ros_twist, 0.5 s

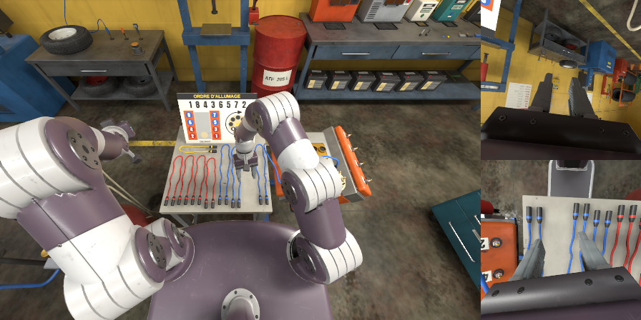R 387 -25 1024, -30 -6 -95, -24 97 1, 56. L 447 428 1275, 74 46 -49, -53 85 -1, 29. Base. Head 0 57. Camera 12 3 1746, 54 0 -84, 0 -100 0

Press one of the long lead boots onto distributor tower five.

right_twist: {linear: {x: -0.029, y: -0.125, z: -0.159}, angular: {x: -0.06, y: 0.25, z: -0.37}}
right_gripper: {position: 0.056}
left_twist: {linear: {x: 0.000, y: -0.001, z: 0.000}, angular: {x: 0.00, y: 0.00, z: 0.00}}
left_gripper: {position: 0.029}
cmd_vel: {linear: {x: 0.000, y: 0.000}, angular: {z: 0.000}}
head: {pan: 0.00, tilt: 0.00}
